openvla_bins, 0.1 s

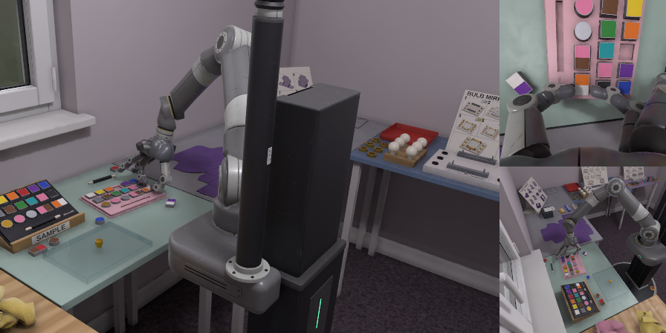R -340 66 1674, -31 93 18, -74 -36 57, 24, tips 0 -25 158, 30 124 157, 0 22 160, -30 124 157. Base. Camera 756, 7 -92 -39

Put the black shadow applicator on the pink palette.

123 124 130 128 145 135 41 128 128 128 128 128 128 128 129 128 128 128 128 128 128 128
